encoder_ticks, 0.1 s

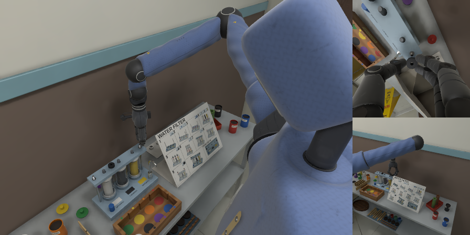R joints 121 57 -132 119 -69 7 -161, 642 -402 1091, 0 0 -100, 61 -79 0, 20, tips 0 -23 176, 15 19 178, -15 20 178. Torso joints 844. Base. Camera 148 291 1822, 34 -74 -58, -91 -42 2
3427,2700,548,3401,1261,2126,219,20,0,-23,176,15,19,178,-15,20,178,844,0,0,2048

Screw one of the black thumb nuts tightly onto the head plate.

3421,2695,549,3397,1264,2126,221,16,0,-21,176,15,18,177,-15,18,177,844,0,0,2048
